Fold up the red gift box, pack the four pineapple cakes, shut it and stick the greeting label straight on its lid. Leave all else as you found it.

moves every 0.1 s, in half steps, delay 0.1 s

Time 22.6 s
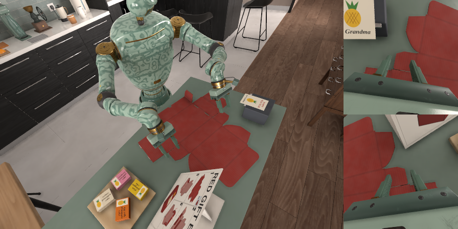C549 R483660329535587467422508438051e404627387 L550660385524587458422492438050e553627477

R504532504 L497530497
R499510504 L499512501
hold
hold
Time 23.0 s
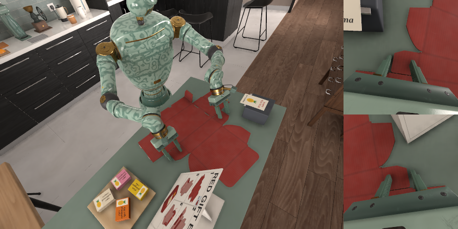C549 R484667330536587467423507436051e405630388 L549668384525587458422492438050e551630477

R503502506 L496504499
R506500508 L491500495
R512498511 L487500493
R510498510 L486500492
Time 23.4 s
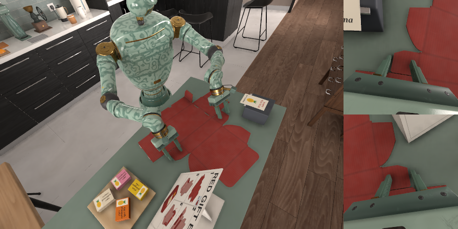C549 R485667331535587467423507437051e405630388 L549668383525587458422493438051e550630476

L490500493
R506498505501500499497
R506496505 L491496495
R507492507 L490492496
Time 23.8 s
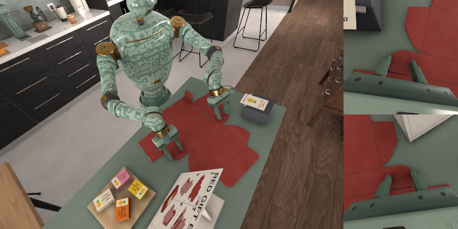C549 R485668331534588466422506437050e406630389 L548668383526588459422494438051e549630475

R509482508 L490484496
R509474508 L487476496
R512468511 L487468493
R512466511 L486466492
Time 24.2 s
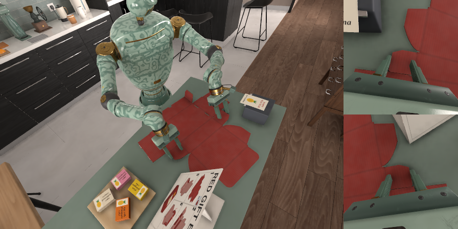C549 R485665331534588466422506437050e406629388 L548666382526588459422494438051e550629474

R506472505 L491472498
R497488497 L502488504
R490518490 L510518510
R487540491 L512540511
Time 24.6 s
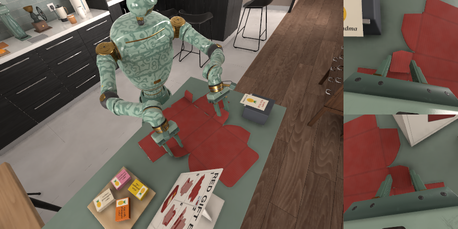C549 R486660331535588467423507437049e406627388 L547661382525587458422493438050e550627474

R493538496 L505538507
R499520501 L500520500
R505504507 L494504497
R507496510 L491494495
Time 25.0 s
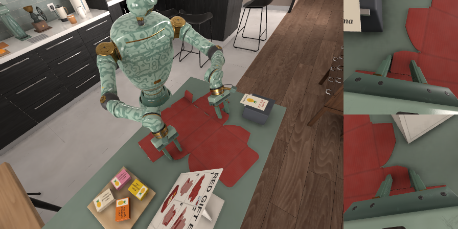C549 R485667330535588467423508437049e405630388 L548667383524587458422492438050e551630476

R509486508 L491484495
R509476508 L488476495
R512468511 L486468492
R515464514 L483464489
